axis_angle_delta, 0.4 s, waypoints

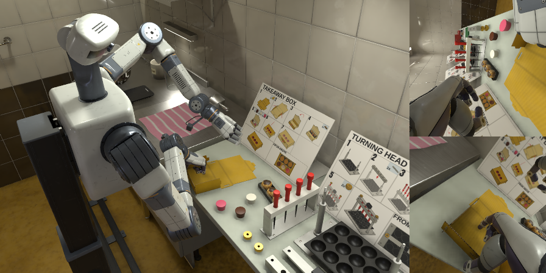R 386 92 19, -7 0 -100, 100 -1 -7, 51, tips 15 2 125, 15 92 126, 6 44 74, -9 40 66, -21 40 59. L 573 37 150, 68 -15 -72, 22 98 0, 4, tips 17 -33 106, 18 -61 108, 6 -44 74, -10 -40 66, -21 -39 59. Base. Camera -112 -909 953, 41 73 -55, 85 -52 -6

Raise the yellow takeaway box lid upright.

right position: -0.2 0.0 -0.5; rotation: -0.15 0.99 0.01 2.1; gripper: 5.1; thumb: 0.1 0.0 0.0; index: 0.0 -0.1 0.0; middle: 0.0 0.0 0.0; ring: 0.0 0.0 0.0; little: 0.0 0.0 -0.1
left position: -1.7 0.5 1.1; rotation: -0.25 -0.97 0.01 3.0; gripper: 0.4; thumb: 0.0 -0.1 -0.1; index: 0.0 0.0 0.0; middle: 0.0 0.0 0.0; little: 0.0 0.0 0.0
base: 0.0 0.0 0.0
